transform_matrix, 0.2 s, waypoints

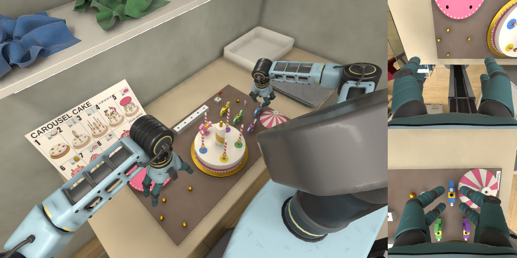R 413 -540 952, -1 -31 -95, -100 0 1, 26, tips 18 -21 131, 19 21 131, -19 21 131, -19 -21 131. L 340 75 1119, 0 0 -100, 0 -100 0, 112, tips 19 66 131, 19 -66 131, -19 -66 131, -19 66 131. Base. Camera 97 168 1664, 47 -39 -79, -69 -72 -6
right matrix: 0.002 -1.000 -0.006 0.413 -0.950 0.000 -0.312 -0.540 0.312 0.006 -0.950 0.952; gripper: 0.026; thumb: 0.018 -0.021 0.131; index: 0.019 0.021 0.131; middle: -0.019 0.021 0.131; ring: -0.019 -0.021 0.131
left matrix: 1.000 0.000 -0.002 0.340 0.000 -1.000 0.002 0.075 -0.002 -0.002 -1.000 1.119; gripper: 0.112; thumb: 0.019 0.066 0.131; index: 0.019 -0.066 0.131; middle: -0.019 -0.066 0.131; ring: -0.019 0.066 0.131
base: 0.000 0.000 0.000

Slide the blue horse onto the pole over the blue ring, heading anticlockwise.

right matrix: 0.002 -1.000 -0.005 0.413 -0.950 -0.001 -0.312 -0.540 0.312 0.006 -0.950 0.917; gripper: 0.030; thumb: 0.018 -0.023 0.131; index: 0.019 0.023 0.131; middle: -0.019 0.023 0.131; ring: -0.019 -0.023 0.131
left matrix: 1.000 0.000 -0.001 0.340 0.000 -1.000 0.001 0.076 -0.001 -0.001 -1.000 1.119
